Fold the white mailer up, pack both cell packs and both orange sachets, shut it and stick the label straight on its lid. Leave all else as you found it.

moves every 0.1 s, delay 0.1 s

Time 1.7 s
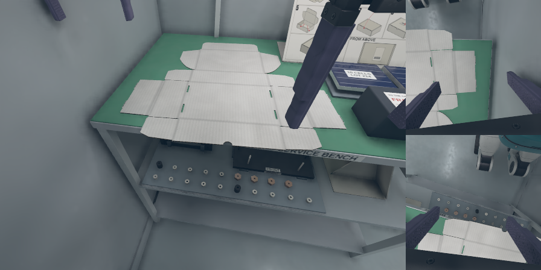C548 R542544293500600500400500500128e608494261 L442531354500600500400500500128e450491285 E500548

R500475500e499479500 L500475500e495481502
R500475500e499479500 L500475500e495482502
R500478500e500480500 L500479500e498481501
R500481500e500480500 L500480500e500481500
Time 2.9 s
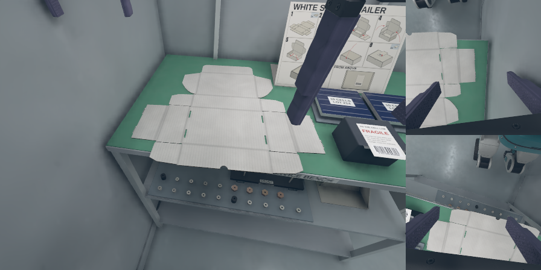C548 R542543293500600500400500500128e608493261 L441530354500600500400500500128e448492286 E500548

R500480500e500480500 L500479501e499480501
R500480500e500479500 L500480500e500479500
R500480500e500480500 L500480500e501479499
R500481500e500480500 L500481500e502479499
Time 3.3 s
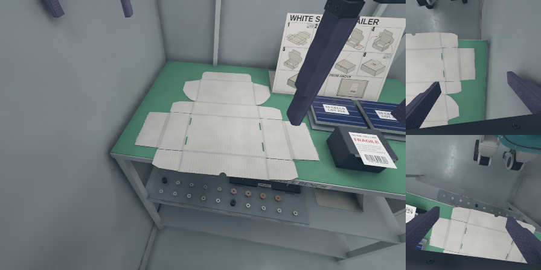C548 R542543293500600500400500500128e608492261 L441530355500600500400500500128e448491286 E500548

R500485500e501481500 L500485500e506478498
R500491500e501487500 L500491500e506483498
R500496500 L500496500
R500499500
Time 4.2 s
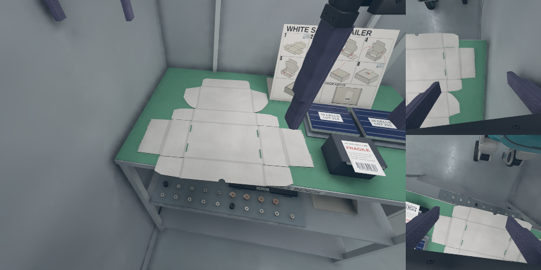C548 R542544293500600500400500500128e608494261 L441532355500600500400500500128e450491285 E500548

R493502497498502504500
R488504495496504506500
R484505492494506509500e503503500
R479505490492508511500e504504499
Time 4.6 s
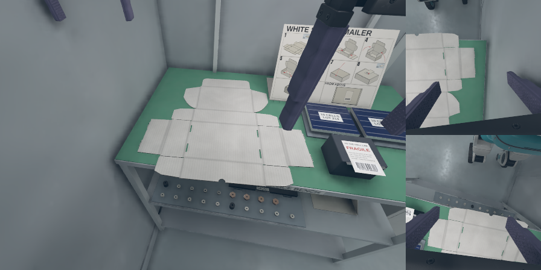C548 R538546291493600496400493505128e609495262 L441532355500600500400500500128e450491285 E500548

R474504488490510513500e504506500
R469502487488513515500e505508501
R465498487486516517500e507509501
R462494487483518519500e507510501
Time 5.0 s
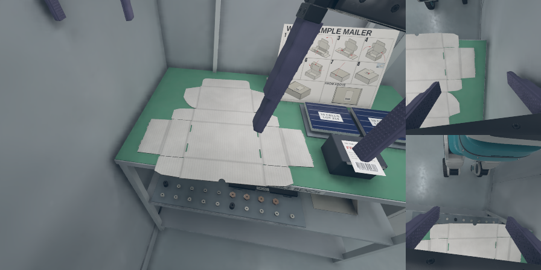C548 R528547286474595485405478521128e610497262 L441531355500600500400500500128e450491285 E500548

R460488489479521520500e507512501
R459482493475524520500e508513500
R459476499472526521500e508514500
R461470507469529521500e510515499
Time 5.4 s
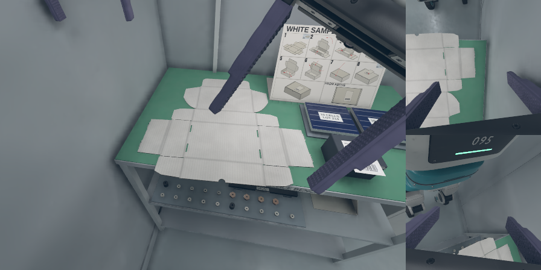C548 R510542282442576471426465558128e613502262 L441531355500600500400500500128e450491285 E500548

R466466517464531521500e510516498
R472465530460533521500e510517498
R480467544456535520500e510517497
R491473556453535519500e510516496
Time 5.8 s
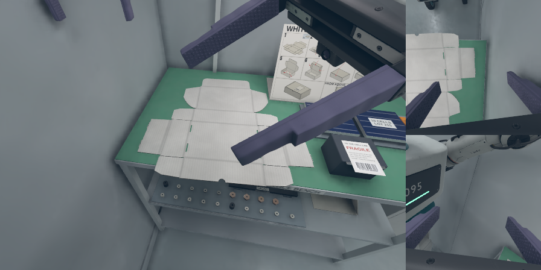C548 R495528289410537476472492596128e617508262 L441532355500600500400500500128e450491285 E500548

R502482566450536519500e510518496
R513494573449536519500e509518496
R524510575448536518500e508516495
R533528573446536517500e508514494
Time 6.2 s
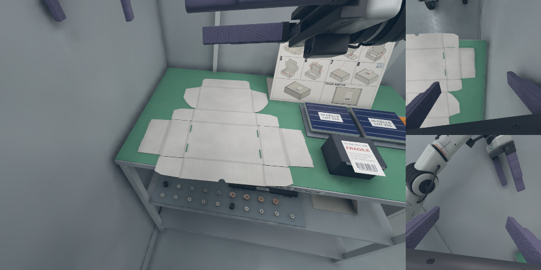C548 R495521317401505514514561578128e620515261 L441532355500600500400500500128e450491285 E500548

R540545567446536516500
R541553556447535515500
R537550544450534514500
R532545533454533513500
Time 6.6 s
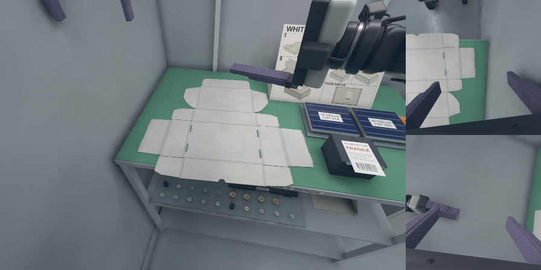C548 R511538346420514558515599497128e623520259 L441532355500600500400500500128e450491285 E500548

R530544523458533512500e492493511
R530544513460534511500e490491512
R531543502463535510500e490491511
R532542491465535508500
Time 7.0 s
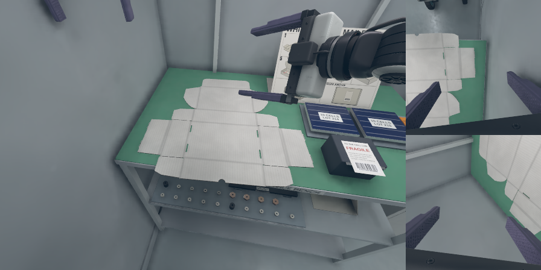C548 R526560356452550572472569434128e619516265 L441531355500600500400500500128e450492285 E500548

R532540483467535506500
R531536475470534504500
R530531469473533501500
R529525465476533498500
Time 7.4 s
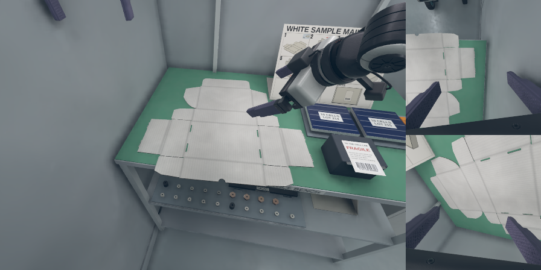C548 R538575349478576561435535433128e616514267 L441531355500600500400500500128e450492285 E500548

R528519464479532497500
R524513467482530498500
R519508475487528501500
R512505485492526504500
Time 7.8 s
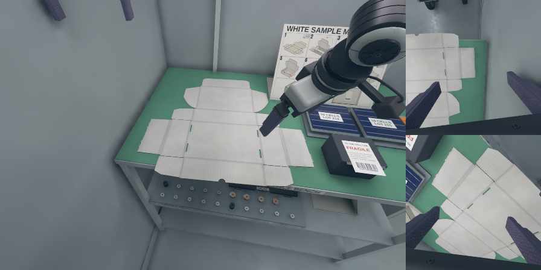C548 R551584332506594535407518468128e612510271 L441531355500600500400500500128e450492285 E500548

R508504494496524506500e500499500
R505504498497521507500e500498499
R504503500498518506500e501498498
R504502500499516505500e501498498
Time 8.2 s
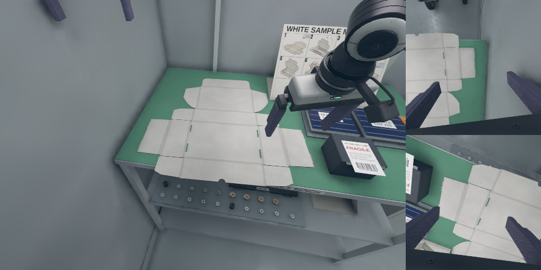C548 R554586329507596527400508498128e612510271 L441532355500600500400500500128e450492285 E500548

R502501500499514505500
R501501500500510504500
R501502501500507502500
R501501501500505501500
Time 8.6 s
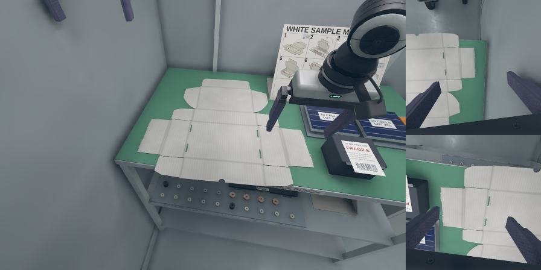C548 R556587329506597524402501519128e612510270 L441532355500600500400500500128e450491285 E500548

hold
hold
hold
B500500496
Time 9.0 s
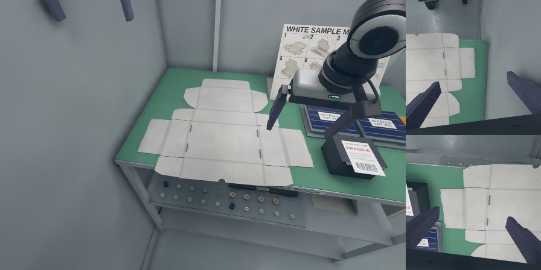C548 R556587330506597524403500523128e612510270 L441532355500600500400500500128e450491285 E500548

B500500488
B500500480
R501500499 L502500500 B500500472
R501500499 B500500464
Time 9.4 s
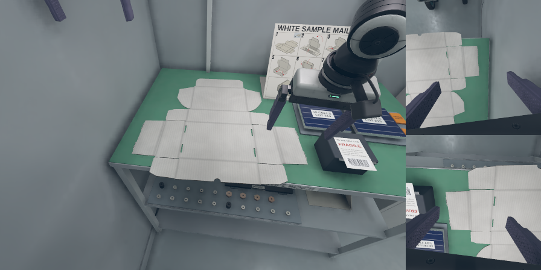C548 R556587330506597524403500523128e612510271 L441532355500600500400500500128e449491284 E500548

B500500456
R501500500 B500500449
L501500500 B500500443
B500500438
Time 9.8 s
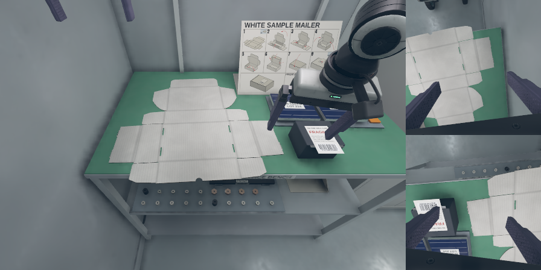C548 R556587329506597524403500523128e613510270 L442532355500600500400500500128e450492285 E500548

B500500433
B500500429
B500500425
R501500499 B500500422
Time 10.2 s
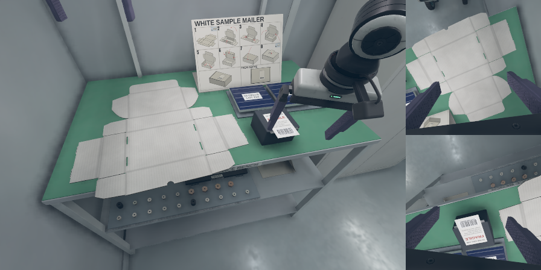C548 R556587329506597524403500523128e611510273 L442532355500600500400500500128e448492284 E500548

L501499500 B500500421
R500500500500501500500 B500500420
B500500419
B500500420
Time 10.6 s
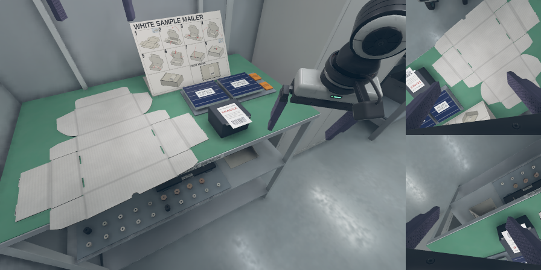C548 R556587329506597524403500524128e611511273 L442532355500600500400500500128e448492284 E500548

B500500422
B500500425
B500500428
B500500432
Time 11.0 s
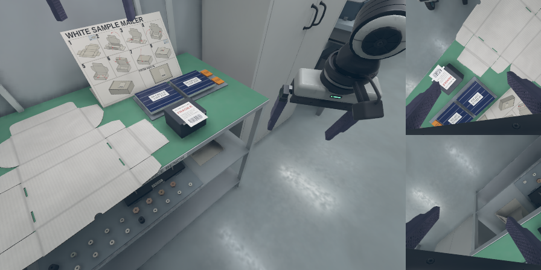C548 R556587329506597524403500524128e613511270 L442532355500600500400500500128e450492285 E500548

B500500437
L499500500 B500500443
B500500449
B500500456
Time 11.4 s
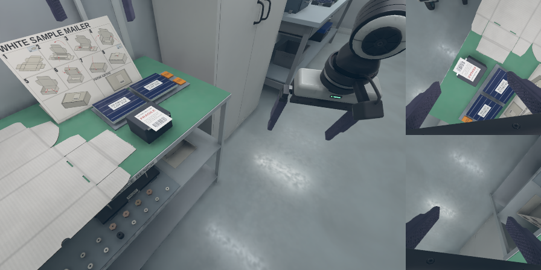C548 R556587329506597524403500524128e613511270 L442532355500600500400500500128e450492285 E500548

R499500500 B500500463
L499500500 B500500470
B500500478
R499500500499499500500 L499500500 B500500487
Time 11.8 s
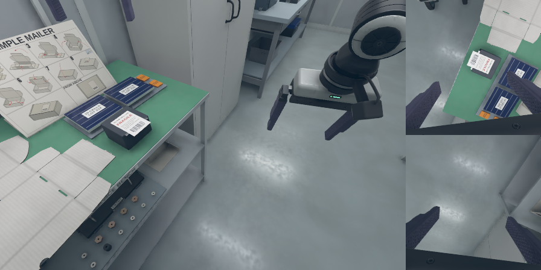C548 R556587329506597524403500524128e612511270 L442532355500600500400500500128e450492285 E500548

R499500501 L498500500
R499500501500500500500 B506500500
B517500500
B530500500
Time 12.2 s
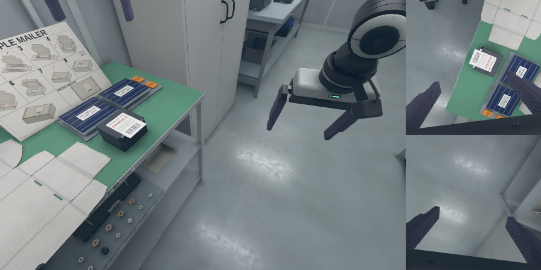C548 R556587330506597524403500523128e612511271 L441531355500600501400500500128e450492286 E500548

B541500500
B550500500
L500501501 B557500500
B561500500
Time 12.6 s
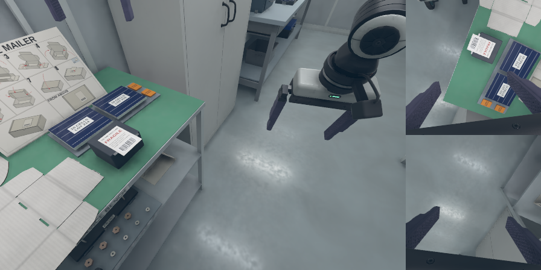C548 R556587330506597524403500523128e612511270 L441531355500600500400500500128e450491285 E500548

B563500500
B562500500
B559500500
B553500500
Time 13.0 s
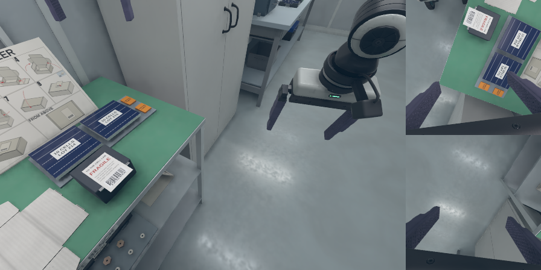C548 R556587329506597523403500523128e612511270 L441532355500600500400500500128e450491285 E500548

B545500500
B536500500
B525500500
B513500500
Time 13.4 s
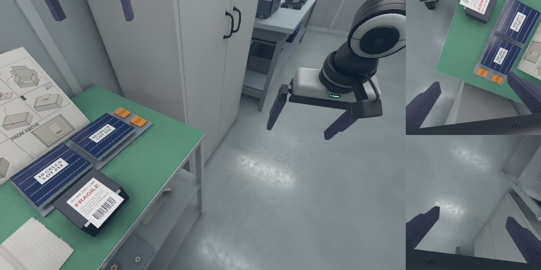C548 R556588329506597523403500523128e612511268 L441532354500600500400500500128e450492283 E500548

B503500501
B499500507
R500499499 B499500515
B501500523
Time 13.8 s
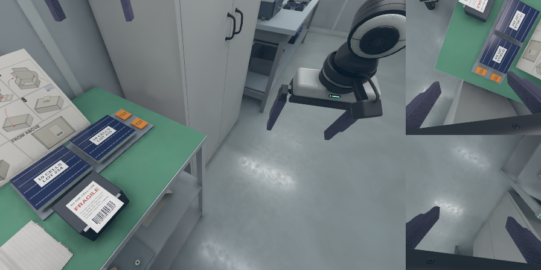C548 R556587330506597524403500523128e612511270 L441531355500600500400500500128e450492286 E500548

L499501501 B501500530
R499500501 B501500537
B500500544
L499500500 B500500551
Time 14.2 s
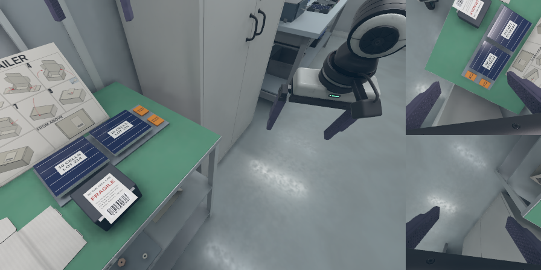C548 R556587330506597523403500523128e612511270 L441532354500600500400500500128e450491285 E500548

B500500557
B500500562
R499500500 L499500499 B500500567
B500500571
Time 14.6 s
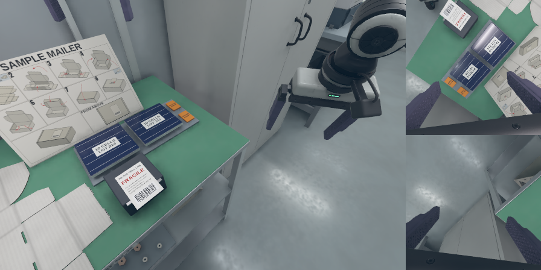C548 R555587330506597523403500523128e612510270 L441532354500600500400500500128e450491285 E500548

B500500575
B500500578
B500500579
B500500580
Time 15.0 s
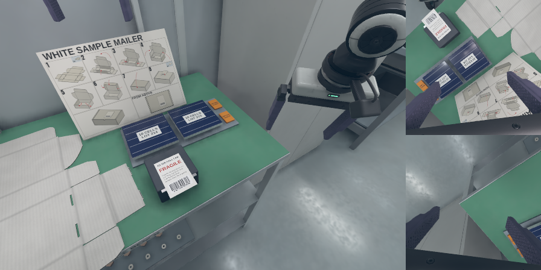C548 R555587330506597523403500523128e614510267 L441532354500600500400500500128e452491286 E500548

B500500581
B500500582
B500500581
B500500578
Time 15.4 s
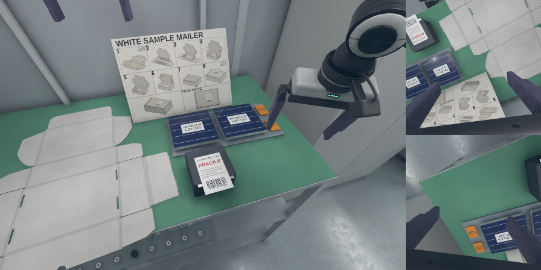C548 R555587330506597523403500524128e612510271 L441532354500600500400500500128e450491284 E500548

B500500575
B500500573
B500500569
B500500564
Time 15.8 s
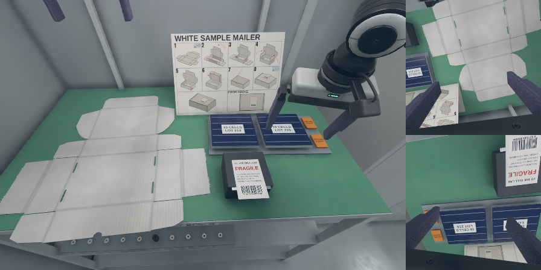C548 R555587330506597523403500524128e612510271 L441532354500600500400500500128e450491284 E500548

B500500559
B500500554
B500500547
L501500500 B500500540
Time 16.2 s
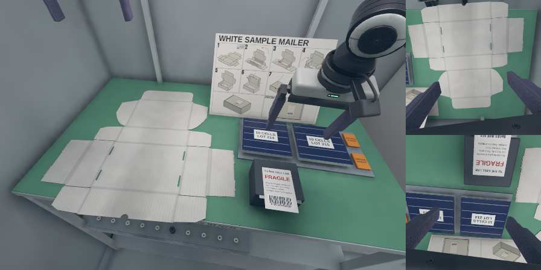C548 R555587330506597523403500524128e613510268 L441532354500600500400500500128e452491285 E500548

R501500500 B500500534
B500500527
R501500499 B500500519
L501500500 B500500510
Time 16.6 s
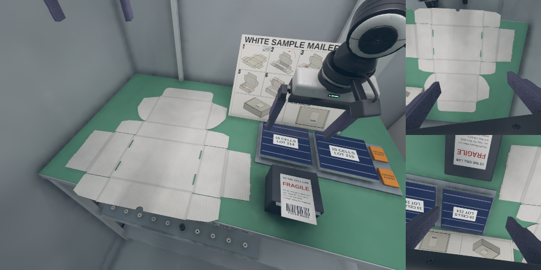C548 R556587330506597523403500523128e613511270 L441532354500600500400500500128e451491285 E500548

L502500501
R501500500
hold
L499500499
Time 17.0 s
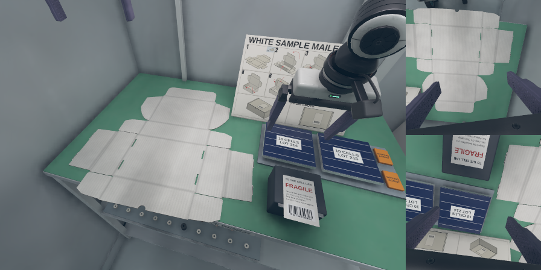C548 R556587329506597523403500524128e612511270 L442532355500600500400500500128e450492285 E500548

hold
hold
hold
R483507487498500501460
R465515475496500501460
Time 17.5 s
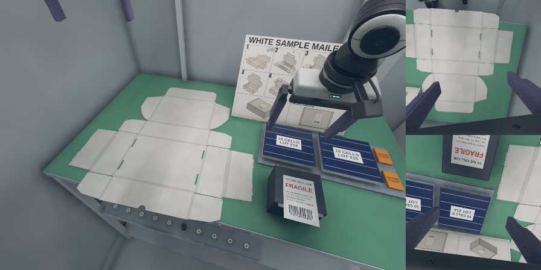C548 R556587329506597523403500523128e612511270 L441532354500600500400500500128e450491285 E500548

R459518470495500501460
R459517470494499501500e476495521
R460517470494499502500e474496521
R460517471494500502500e472499521
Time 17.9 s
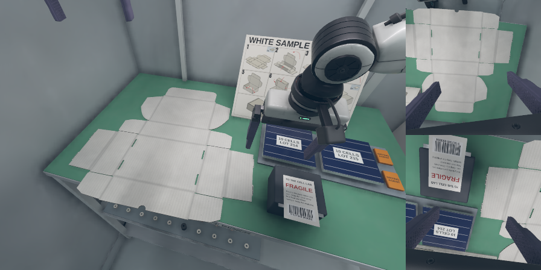C548 R539594317504599517403501523128e604509278 L441532354500600500400500500128e450491285 E500548

R460517470494500502500
R460517471495499502500
R463522473495499502460
R468530476495499502460
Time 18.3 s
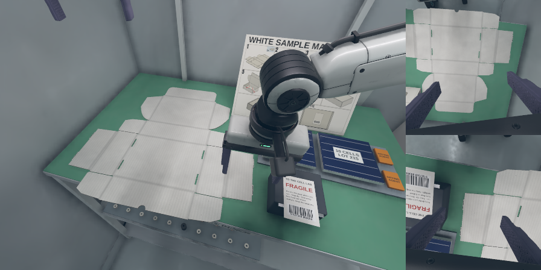C548 R522602304503600509403501523096e590509288 L441531354500600500400500500128e450491285 E500548

R480540485495500502460e478521517
R492544494495500502460e489524512
R499528498497499502462
R500509500
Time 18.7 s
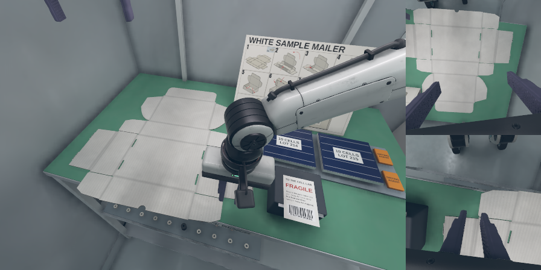C548 R512619297501600501403500522017e579518296 L441532354500600500400500500128e450491285 E500548

R500500500500500500500
hold
hold
hold
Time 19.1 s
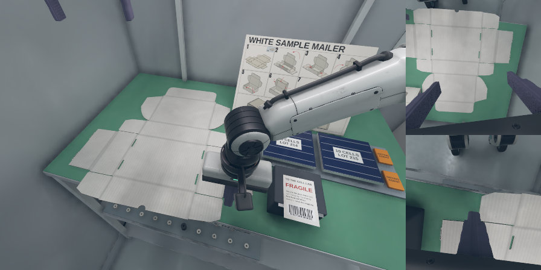C548 R512621297500600500402500522000e579520296 L441531354500600500400500500128e450491285 E500548

L499500500500499500500
L497500501
L496500501501498500500
L495500502501497500500
L495499502501496500500
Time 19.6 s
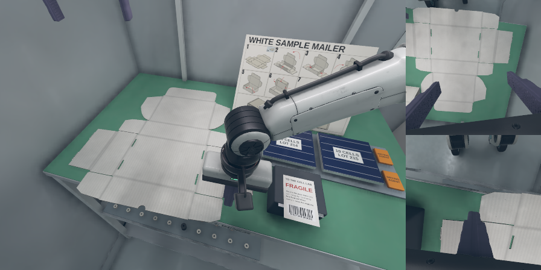C548 R512621297500600500402500522000e579520296 L440532355500600501400500498128e450491285 E500548

L493499503501496499500e499503503
L492499503501495499500e500504503
L491499503501495500500e498504502
L490498503502494500500e498502502
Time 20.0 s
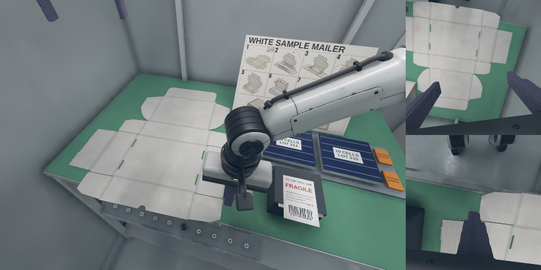C548 R512621297500600500402500522000e579520296 L437531356501600502400501491128e449493286 E500548

L489498504502493500500e497503502
L488498504502493500500e498503502
L487497504503493500500e498503502
L487496505503492500500e497504502
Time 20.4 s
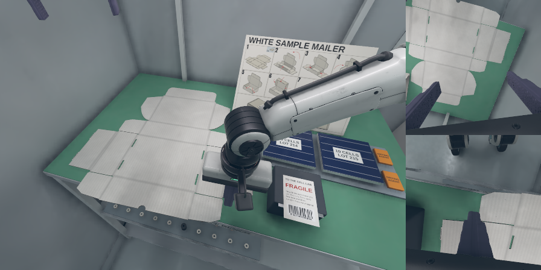C548 R512621297500600500402500522000e579520296 L433531357501600505402501482128e448494287 E500548

L486496505503492501500e497504503
L485495506504492501500e498504503
L486494506504492501500e497504502
L486494506504492501500e496505503
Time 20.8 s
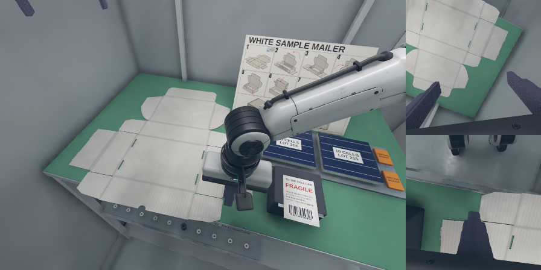C548 R512621297500600500402500522000e579520296 L426528360498599511405502468128e446496289 E500548

L485493506505492501500e498505503
L485492506505491502500e499505503
L486491507505492502500e497505503
L488491507506493503500e499506505
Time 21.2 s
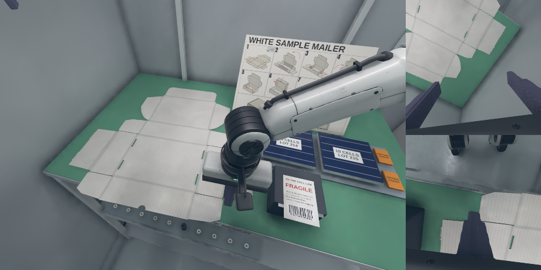C548 R512621297500600500402500522000e579520296 L420525362495598517409503458128e445497290 E500548

L488491507506493503500e499507503
L490489507506493503500e498506503
L491489507506493504500e498506505
L492490507506494504500e499507505
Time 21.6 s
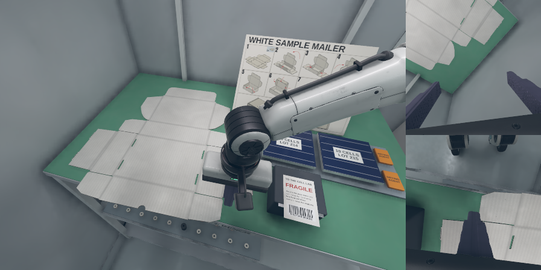C548 R512621297500600500402500522000e579520296 L415521365488596525415503448128e444500291 E500548

L494490508505495504500e497507503
L496490508505495505500e498507504
L499492508505496506500e500509505
L501493509505497506500e500509504
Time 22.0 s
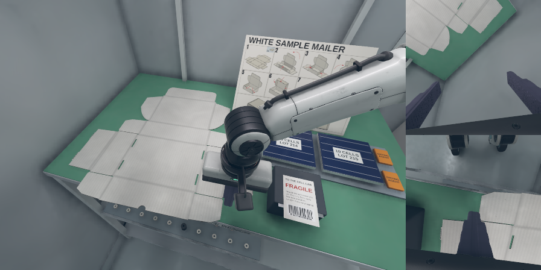C548 R512621297500600500402500522000e579520296 L412516369479593531419502441128e443503293 E500548

L503494509504498506500e499509504
L504495509504499506500e499509504
L507498509503499506500e500510503
L509501509502499507500e500511504
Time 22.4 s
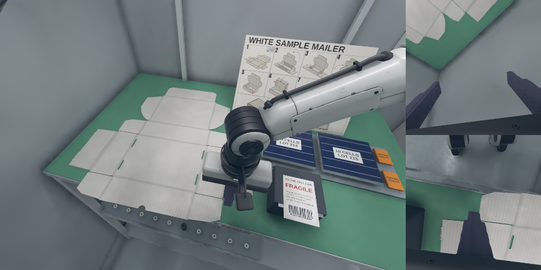C548 R512621297500600500402500522000e579520296 L413514372469588536422498438128e443507295 E500548

L511504509501500507500e500511504
L512508509501501507500e500513505
L513511508500501507500e500513505
L513514508499501506500e500512504
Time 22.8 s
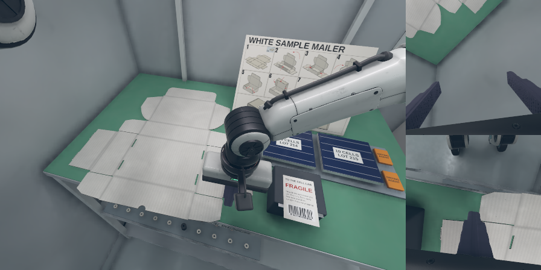C548 R512621297500600500402500522000e579520296 L419516377458583538423489438128e443513298 E500548

L514517507498501506500e499511504
L514522506497502507500e499514505
L513525505496502507500e500512505
L512528504495502506500e500512504
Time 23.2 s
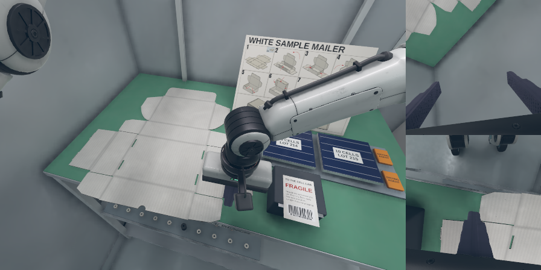C548 R512621297500600500402500522000e579520296 L425525380450579535423478440128e443519299 E500548

L511530503494501506500e499511502
L509533501494501506500e498513503
L507535500494501506500e497515503
L505536499493501506500e498514502
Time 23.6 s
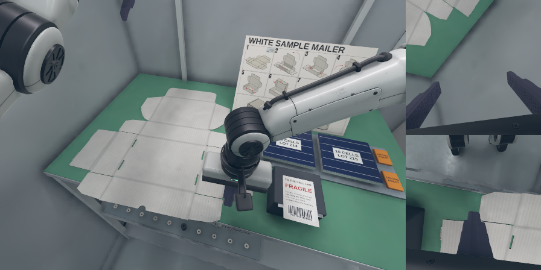C548 R512621297500600500402500522000e579520296 L429537381443577530425467443128e443523300 E500548

L503536498493501505500e496512502
L500537498493502504500e492514502
L497538498492503503500e491514502
L495539498492504501500e487510503
